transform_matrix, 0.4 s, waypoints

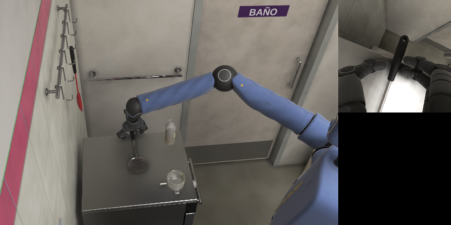R 1027 -21 12, 26 -24 -93, -44 -89 11, 36, tips 0 -30 159, 15 29 161, -15 29 160. Camera 118 1038 1473, 39 -62 -68, -81 -58 6
matrix: 0.858 -0.442 0.262 1.027 -0.384 -0.891 -0.243 -0.021 0.341 0.108 -0.934 0.012; gripper: 0.036; thumb: 0.000 -0.030 0.159; index: 0.015 0.029 0.161; middle: -0.015 0.029 0.160

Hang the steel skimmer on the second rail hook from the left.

matrix: 0.860 -0.433 0.272 1.026 -0.376 -0.896 -0.237 -0.021 0.346 0.102 -0.933 0.006; middle: -0.015 0.028 0.160
